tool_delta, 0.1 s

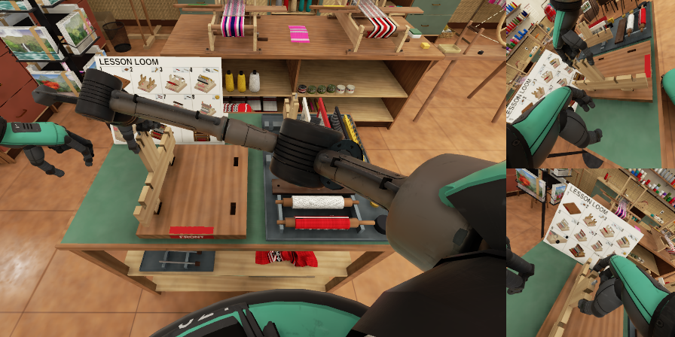R -278 398 405, -14 99 -1, 0 1 100, 38, tips 15 13 124, 15 87 125, 6 45 63, -10 42 56, -22 41 51. L -425 421 336, 0 100 0, -78 0 -63, 44, tips 15 -17 124, 24 -76 125, 6 -77 125, -10 -40 66, -21 -39 60. Base. Head -20 51. Camera 1427, 1 79 62, 100 -1 0

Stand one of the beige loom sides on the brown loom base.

R500500499500500500485t501515498i501485499m500500500r500500500l500500500 L500500500500500500501t500500500i500500500m500500500l500500500 B500500500 E500500
